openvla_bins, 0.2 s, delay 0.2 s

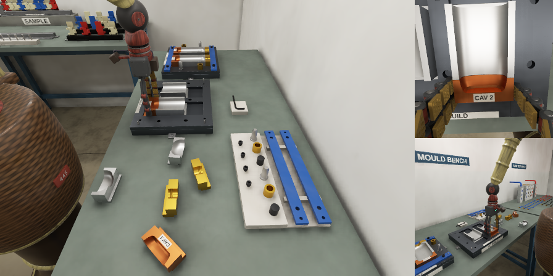R -199 -120 771, 0 75 67, 3 67 -75, 84. Camera 481, -1 -74 -67

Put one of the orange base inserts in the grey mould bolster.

128 128 128 128 128 128 190
